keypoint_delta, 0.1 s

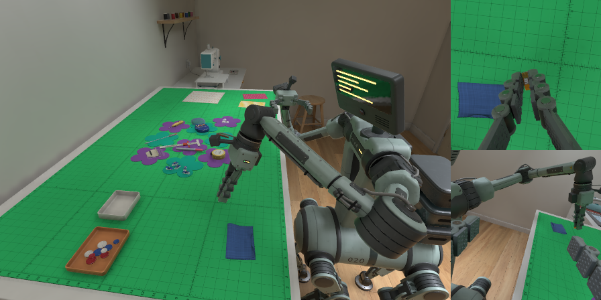R 254 353 915, 1 7 -100, -100 -3 -1, 116. L -10 458 562, -37 93 -7, -19 -1 98, 9. Camera 1406, 0 49 87, 100 1 0

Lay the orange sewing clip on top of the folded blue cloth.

R500500500500500500500500500 L522511453503502495501501503
